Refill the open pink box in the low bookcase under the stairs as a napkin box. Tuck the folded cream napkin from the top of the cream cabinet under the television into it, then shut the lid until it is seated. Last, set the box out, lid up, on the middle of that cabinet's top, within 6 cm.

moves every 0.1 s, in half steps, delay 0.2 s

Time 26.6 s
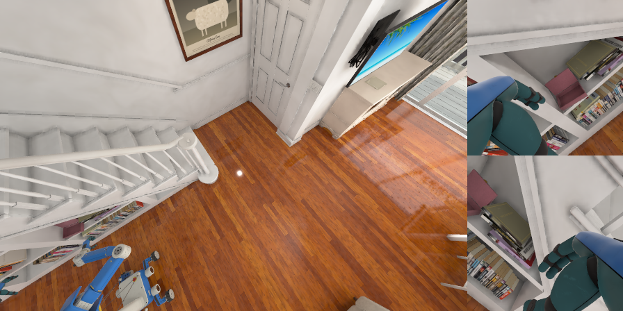C565 R160893224490599514446483582044t515517624i521576626m504577626e261849210 L071850158500600499555500417096t515512623i521394624m504394625e056845070

B516544500
B519551500
R497496497502500499500 B521556500
B523560500
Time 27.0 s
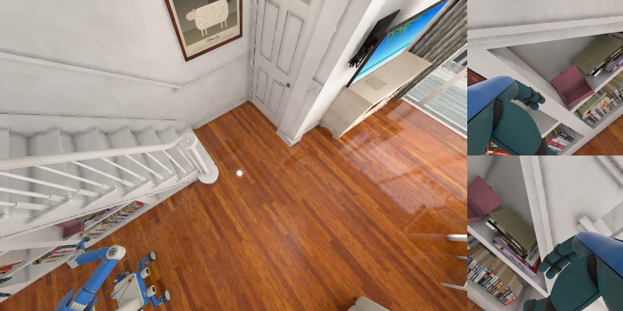C565 R144893220490599514446483582044t515517624i521576626m504577626e242849206 L055850154500600500555500417096t515512623i521394624m504394625e038845064

R502498499 B524564500
B525566500
B525566500
B525565501
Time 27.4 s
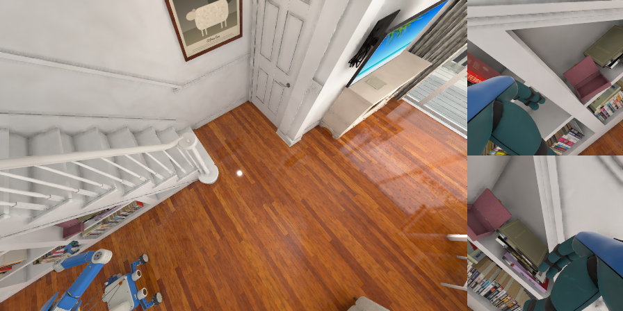C565 R114893213490598514446483582044t515517624i521576626m504577626e215849200 L024851147500600500555500417096t515512623i521394624m504394625e011845059

B524563500
B522558500
B519553500
B517545500
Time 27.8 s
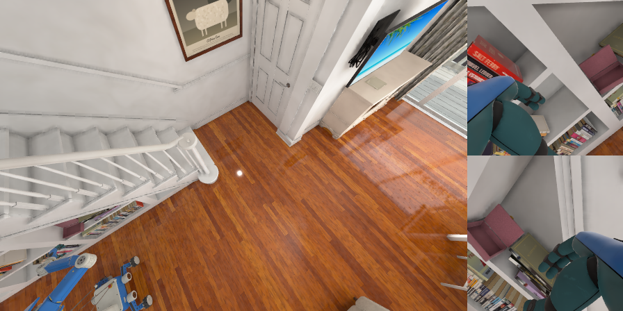C565 R089893208491598515446483582044t515517624i521576626m504577626e188849193 L000851141501600500555500417096t515512623i521394624m504394625e000845053

B514537500
B511529501
B507520500
B504510500
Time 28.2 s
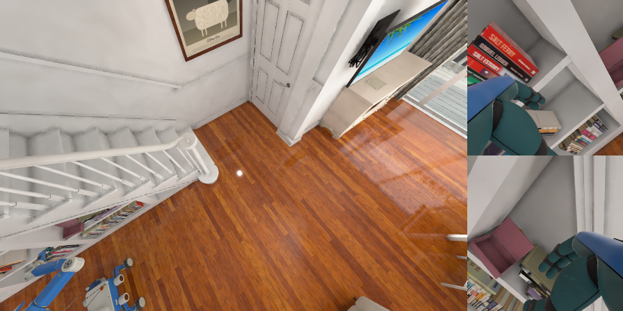C565 R070893203491598515446483582044t515517624i521576626m504577626e171849189 L000851136501600500555500417096t515512623i521394624m504394625e000844049

hold
hold
hold
hold
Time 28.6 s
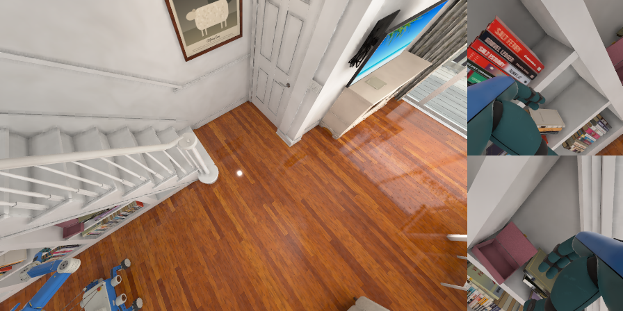C565 R066893202490598515446483582044t515517624i521576626m504577626e169848189 L000851135500600500555500417096t515512623i521394624m504394625e000844049

hold
hold
hold
hold
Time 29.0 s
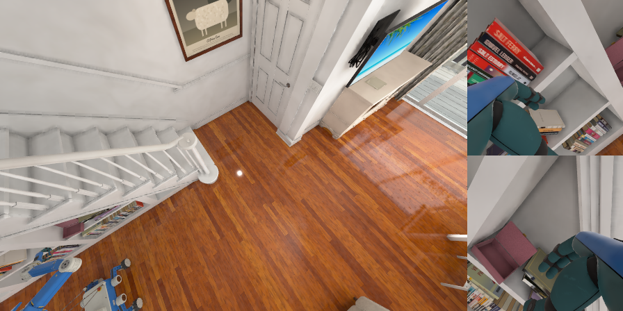C565 R066893202490598515446483582044t515517624i521576626m504577626e168849189 L000851135500600500555500417096t515512623i521394624m504394625e000845048

hold
L502498499
R502506499e498508501 L502506499e501508502
R502518499e498520501 L501518497e501520502
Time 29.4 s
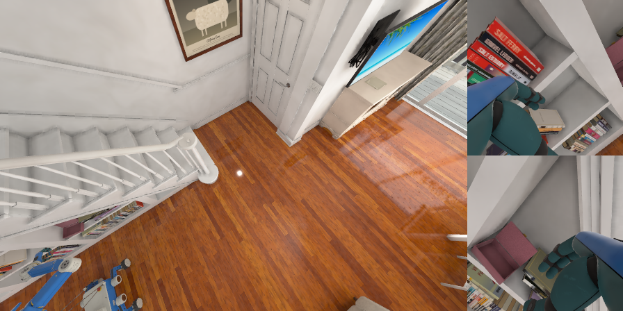C565 R066893202490598515446483582044t515517624i521576626m504577626e168849189 L000851135500600500555500417096t515512623i521394624m504394625e000845048

R502530499e498534501 L501530497e501534502
R502540499e498544501 L502540499e500544500
R501552497e497552499 L502550499e500550500
R501556497e497554499 L502554499e501552497
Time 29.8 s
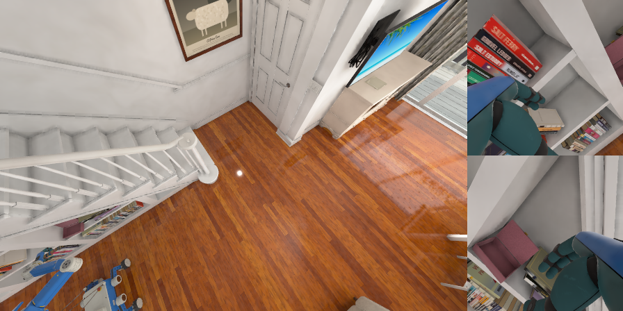C565 R066898202490598515446483582044t515517624i521576626m504577626e168855189 L000855135500600500555500417096t515512623i521394624m504394625e000850048

R500546500e497550499 L501548497e502548499
R502542499e500546500 L501544497e500546500
R502542499e500544500 L502542499e501546502
R502540499e498542501 L502540499e501542502
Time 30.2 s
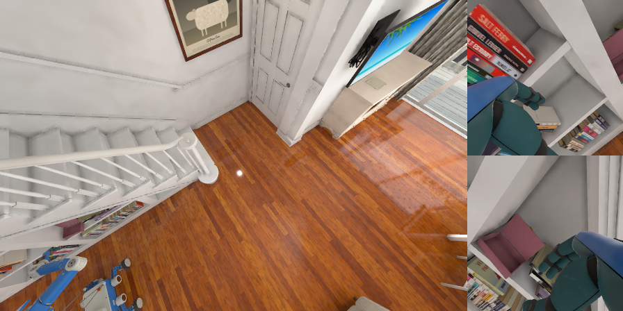C565 R066908202490598515446483582044t515517624i521576626m504577626e168865189 L000866135500600500555500417096t515512623i521394624m504394625e000860047

R502536499e498540501 L502536499e499540503
R501538497e498544501 L503538497e499544503
R501542497e498546501 L501540497e499546503
R499544498e498548501 L502544499e501548502
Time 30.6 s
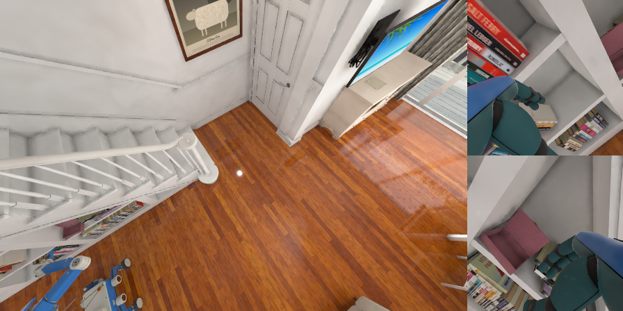C565 R066918202490598515446483582044t515517624i521576626m504577626e168873189 L000876135500600500555500417096t515512623i521394624m504394625e000869047

R502542499e500546500 L502544499e500544500
R502540499e500544500 L502542499e500544500
R502540499e500544500 L501540497e501544502
R502540499e498542501 L501538497e501544502
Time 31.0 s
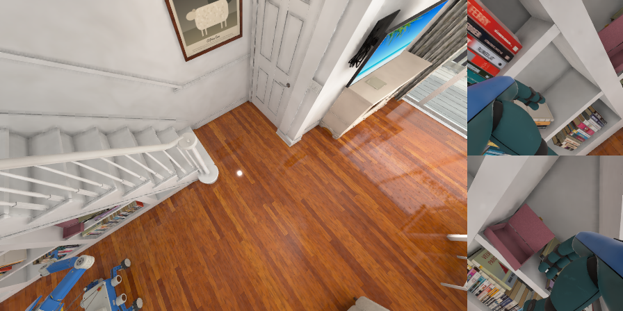C565 R066927202490598515446483582044t515517624i521576626m504577626e168882189 L000885135500600500555500417096t515512623i521394624m504394625e000878047

R502538499e498542501 L501538497e499542503
R502532499e499540503 L502532499e498540505
R499522498e499532503 L502522499e498532507
hold
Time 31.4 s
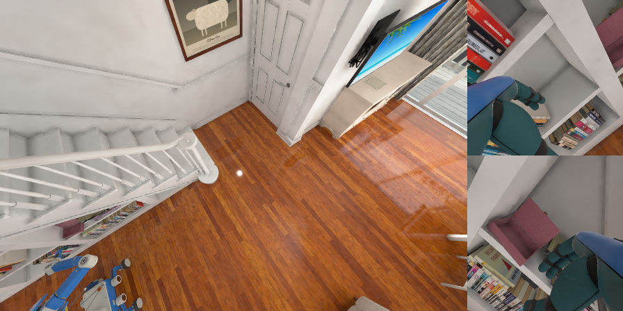C565 R066934202490598514446483582044t515517624i521576626m504577626e168891189 L000892135500600500555500417096t515512623i521394624m504394625e000886048

R501500497 L501500497
hold
hold
hold
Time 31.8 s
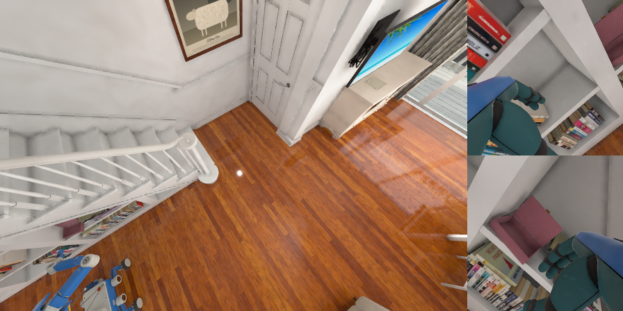C565 R066936202490598515446482582044t515517624i521576626m504577626e168892189 L000894135500600500555500417096t515512623i521394624m504394625e000888048

R479510512503502501500
R455518528505506502500
R432528541508508504500 L500498500
R421532545508510504500
